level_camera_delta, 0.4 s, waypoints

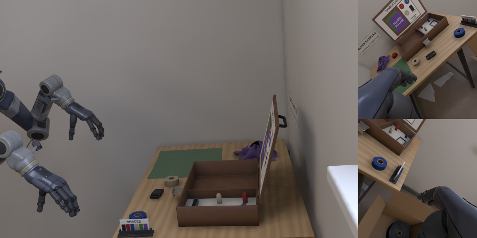R -415 565 1262, 0 100 0, 97 0 -26, 96, tips 15 -12 123, 21 106 124, 4 106 125, -13 107 122, -28 104 102. L -414 489 1732, 0 100 0, -97 0 26, 96, tips 15 12 123, 21 -106 124, 4 -106 125, -13 -107 122, -28 -104 102. Base. Camera 696, -3 25 97, 99 10 0

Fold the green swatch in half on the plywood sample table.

R500500500 L517520508498500492500
